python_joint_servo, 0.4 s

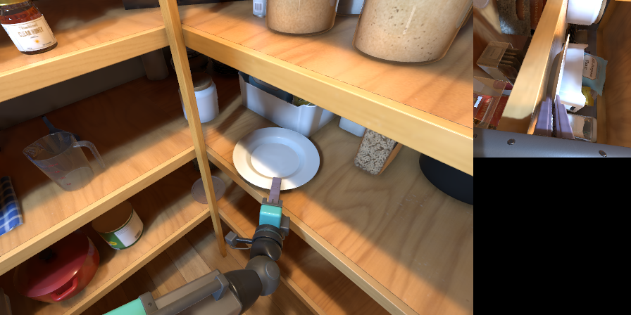R joints 50 63 99 110 -43 -33, 666 -468 19, 98 -17 -12, 12 -1 99, 4. Torso joints 673. Camera 227 -410 565, 70 8 -71, 6 -100 -6
arm.servo_j([0.873, 1.098, 0.099, 1.928, -0.753, -0.581])
arm.gripper.move(0.004)
torso.move(0.673)

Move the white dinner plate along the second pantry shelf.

arm.servo_j([0.900, 1.107, 0.103, 1.899, -0.773, -0.558])
arm.gripper.move(0.000)
